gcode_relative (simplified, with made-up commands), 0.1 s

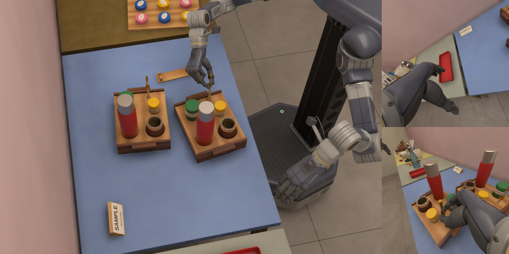R 470 -59 157, -24 62 -74, 93 37 1, 0, tips 16 36 124, 16 58 125, 7 45 63, -10 43 56, -22 42 51. L 486 462 261, 0 0 -100, -100 0 0, 96, tips 15 12 123, 21 -106 124, 4 -106 125, -13 -107 122, -28 -104 102. Base. Camera 1120 920 1657, -28 -47 -84, -87 49 1

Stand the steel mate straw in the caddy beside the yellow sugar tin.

T1 G91 G1 X0.6 Y-0.3 Z-1.3 A0.0 B0.0 C0.0 S0.0
